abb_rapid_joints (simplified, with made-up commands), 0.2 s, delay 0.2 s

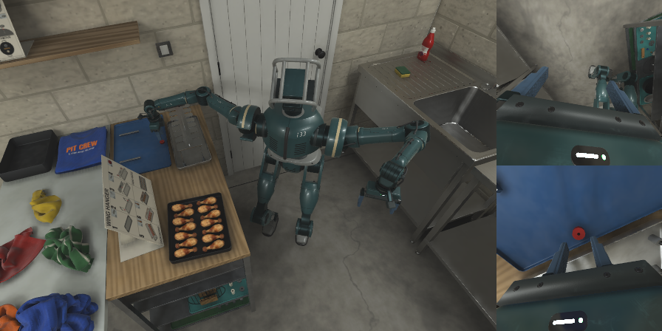R joints 77 118 -87 60 -81 86 11, 68 -776 886, 0 0 -100, -93 -36 0, 42. L joints -1 111 16 110 115 -95 24, 352 411 1026, 0 0 -100, 0 -100 0, 110. Torso joints 307. Base. Camera 1111 195 1998, -63 -26 -73, -32 95 -6
T_ROB_R: MoveAbsJ [77.3,117.9,-86.6,60.3,-81.1,86.2,11.0], v10, fine, tool0;
T_ROB_R: g_MoveTo 41.8;
T_ROB_L: MoveAbsJ [-1.4,111.1,15.7,109.8,114.8,-95.3,24.2], v10, fine, tool0;
T_ROB_L: g_MoveTo 110.0;
Set_torso [307.1];
Set_base [0.0,0.0,0.0];

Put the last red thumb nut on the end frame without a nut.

T_ROB_R: MoveAbsJ [77.9,117.5,-88.5,59.8,-80.7,85.0,10.9], v40, fine, tool0;
T_ROB_L: MoveAbsJ [-1.5,111.2,15.7,109.8,114.8,-95.2,24.3], v10, fine, tool0;
Set_base [-0.1,-0.2,0.0];
